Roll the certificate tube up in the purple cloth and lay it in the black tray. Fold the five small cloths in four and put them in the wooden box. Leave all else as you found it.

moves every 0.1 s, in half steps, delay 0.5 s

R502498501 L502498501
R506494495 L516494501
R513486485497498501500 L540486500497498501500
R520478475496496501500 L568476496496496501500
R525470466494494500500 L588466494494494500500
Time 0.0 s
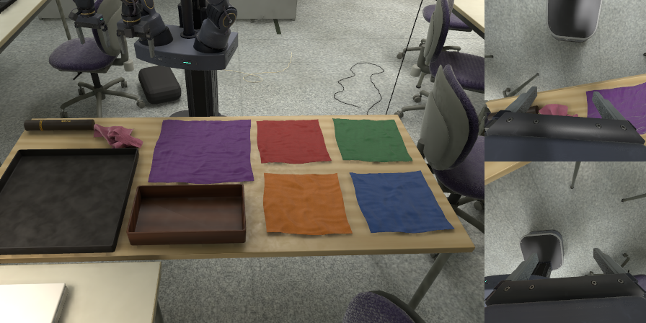C542 R339683639500600500402500522110e347581703 L396673597500600500598500478110e458588638

R529468461494494500500 L598464495494494500500
R529468461494494500500 L598464495496494501500
R527468460496494501500 L598464495496494501500
R528466458494494500500 L600462496494492500500
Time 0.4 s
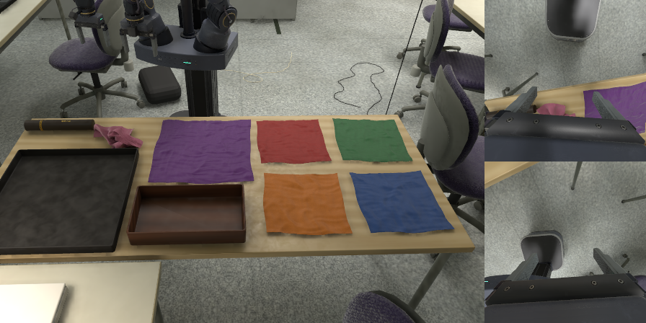C542 R340681637500600499402500521110e347581703 L401671597500600499598500479110e461587639

R527468460494494500500 L595464497494494500500
R527468460493492502500 L598462495494494498500
R527468460493492502500 L599464493496494499500
R527468460494494500500 L599464493496494501500
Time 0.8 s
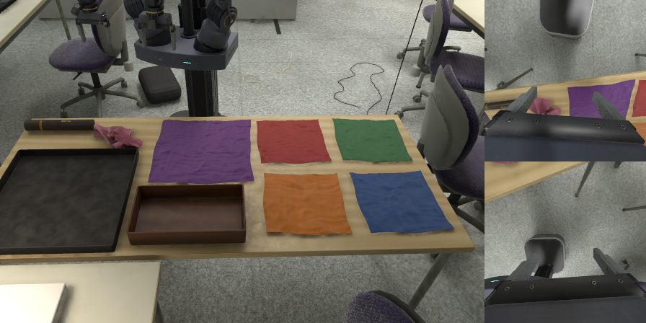C542 R345675628500600495401501517110e347581702 L421664596499600495599500483110e475582647

R529466461494494500500 L600464496494494500500
R527468460494494500500 L597464497494494500500
R527468460494494500500 L598464495494492498500
R527468460494494500500 L597462493494492498500
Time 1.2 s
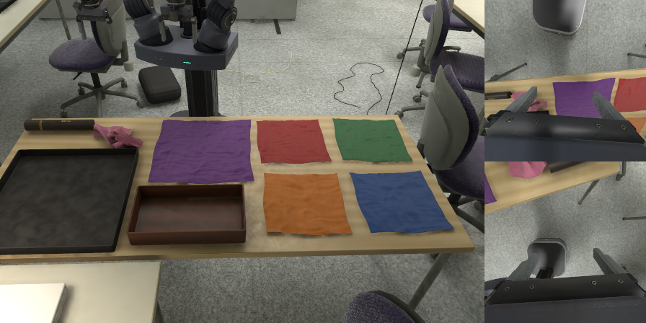C542 R350669621500600491401501512110e347581698 L439657595499600491599500487110e490580657

R527468462496494501500 L596462495494494500500
R527468462496494501500 L595464497494494500500
R527468460494494500500 L598464495496494501500
R527468460494494500500 L598464495496494501500
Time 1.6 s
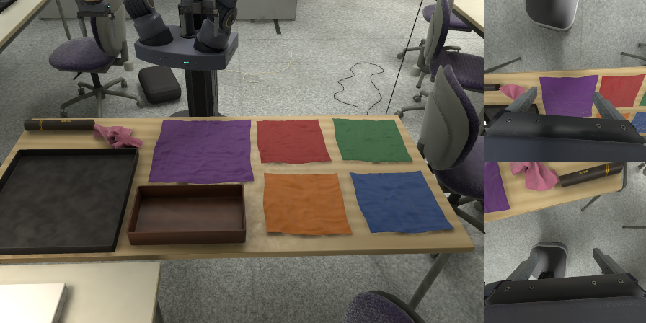C542 R356662612500599487400501508110e347581694 L459650594499599487600500492110e500580667

R527468460494494500500 L595464497494494500500
R527468462493494502500 L596462495494494498500
R527466460493492502500 L600462496494492498500
R525468462494494500500 L595466497494492500500
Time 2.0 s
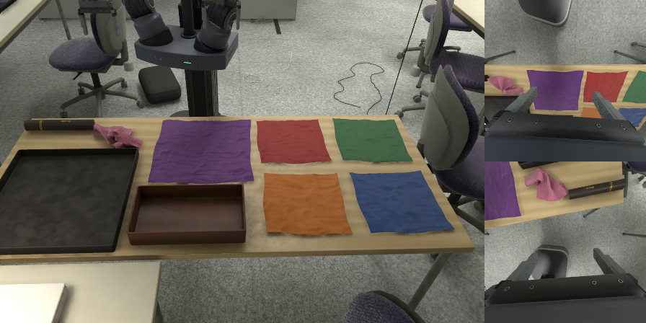C542 R362655602500599483400501503110e348581688 L482642592500598482600500497110e506581676

R521472467494494500500 L583468497494494500500
R515480478 L559476498
R508488488498498499500 L534486500498498499500
R504494495 L515494500
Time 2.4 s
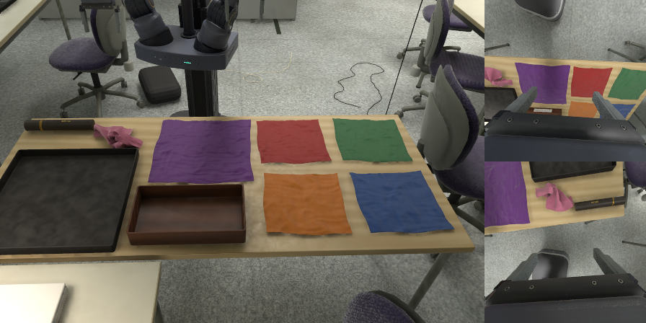C542 R368648594500598479400500498110e350582682 L503634591500598479600500501110e507582681

hold
hold
hold
hold
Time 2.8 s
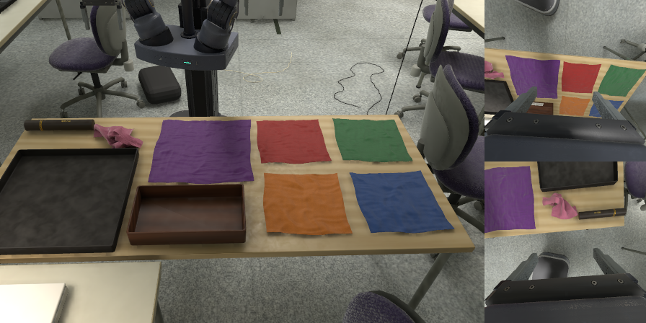C542 R372644587501597476400500495110e351583677 L518629590501597476600501505110e506582681

R499498504 L497498503
hold
R498498506 L497496503
R499498504 L499498504
L499498504
hold
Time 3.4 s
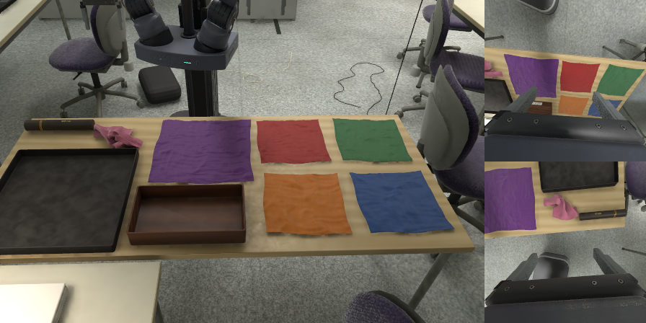C542 R373643586501597476400500495110e351583676 L520628589501597475600500505110e506582681

B501500501
B506504504
B516509510
B527516517
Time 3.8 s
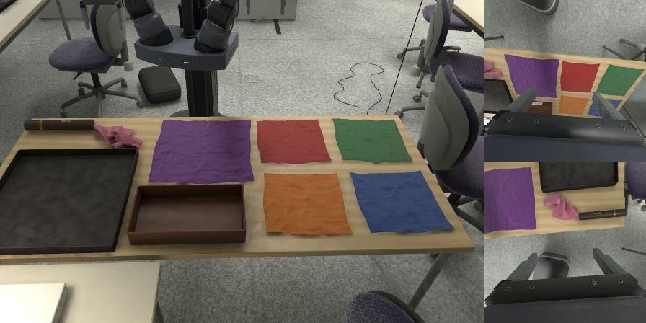C542 R373643587501597476400500495110e351583677 L519628590501597475600500505110e506582681

B537522524
B545527529
B550530533
B555533537
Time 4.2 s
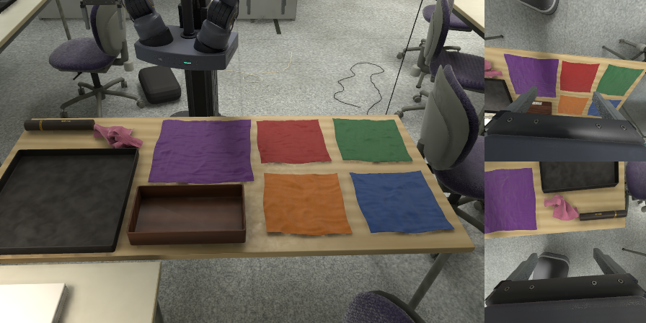C542 R373643586501597475400500494110e352583675 L520628590501597475600500506110e507582680

B556534538
B557535538
B555534536
B549530532
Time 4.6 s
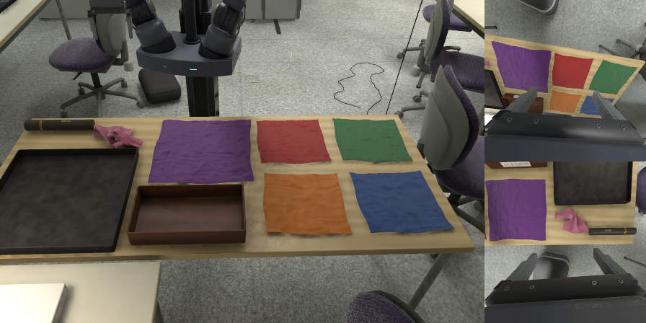C542 R389643563503597476401500487110e359583655 L535628578503597475599500513110e513582670

B543526529
B534520523
B525514517
B515508509
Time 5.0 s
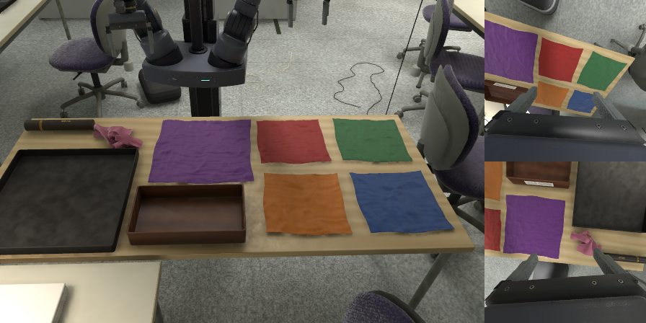C542 R411643537506597476403500477110e374583622 L554628566505597476597500523110e526582653

hold
hold
hold
hold
